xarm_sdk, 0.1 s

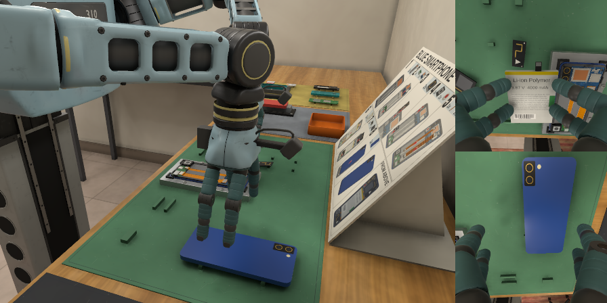R 498 -167 66, -1 -4 -100, 0 -100 4, 112, tips 19 -66 131, 19 66 131, -19 66 131, -19 -66 131. L 449 88 61, 0 0 -100, 4 -100 0, 44, tips 19 30 115, 19 -30 115, -19 -29 115, -19 31 115. Base. Camera 619 -554 349, -28 86 -42, 95 32 2
right.set_servo_cartesian([498.4, -167.1, 66.5, 178.0, 0.7, 0.0])
right.set_gripper_position(850)
right.move_thumb(18.6, -66.2, 130.5)
right.move_index(18.6, 66.2, 130.9)
right.move_middle(-18.6, 66.4, 131.1)
right.move_ring(-18.6, -66.2, 131.0)
left.set_servo_cartesian([449.3, 87.6, 61.0, -179.7, -0.2, 2.2])
left.set_gripper_position(334)
left.move_thumb(18.6, 30.4, 114.5)
left.move_index(18.6, -29.6, 114.6)
left.move_middle(-18.6, -29.4, 114.8)
left.move_ring(-18.6, 30.7, 115.5)
base.move(0.0, 0.0, 0.0)

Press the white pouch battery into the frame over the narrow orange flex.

right.set_servo_cartesian([517.6, -193.2, 55.7, 179.4, 0.3, 0.0])
right.move_thumb(18.6, -66.2, 130.6)
right.move_index(18.6, 66.0, 130.7)
right.move_middle(-18.6, 65.6, 131.4)
right.move_ring(-18.6, -66.1, 130.7)
left.set_servo_cartesian([417.0, 35.6, 54.5, -180.0, 0.5, 1.2])
left.set_gripper_position(220)
left.move_thumb(18.6, 27.2, 113.9)
left.move_index(18.6, -24.9, 113.0)
left.move_middle(-18.6, -25.7, 113.2)
left.move_ring(-18.6, 28.3, 115.2)
